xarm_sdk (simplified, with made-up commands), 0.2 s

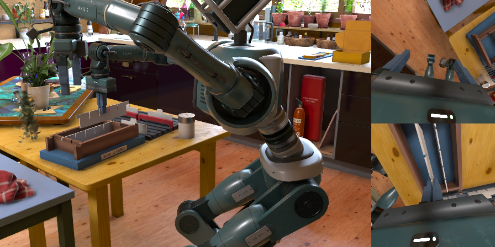R 493 -229 149, 0 -1 -100, 80 -60 0, 2. L 482 196 330, 0 0 -100, 0 -100 0, 110. Base. Camera 184 1298 564, 0 -96 -29, -100 0 0
right.set_servo_cartesian([493.3, -228.9, 149.2, 179.8, 0.3, 52.9])
right.set_gripper_position(18)
left.set_servo_cartesian([482.4, 195.6, 330.0, -180.0, 0.0, 0.0])
left.set_gripper_position(850)
base.move(0.0, 0.0, 0.0)

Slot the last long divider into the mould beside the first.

right.set_servo_cartesian([503.5, -198.3, 144.3, 179.7, 0.4, 54.9])
right.set_gripper_position(2)
left.set_servo_cartesian([482.3, 195.5, 330.1, -180.0, 0.0, 0.0])
base.move(-0.2, 0.0, 0.0)
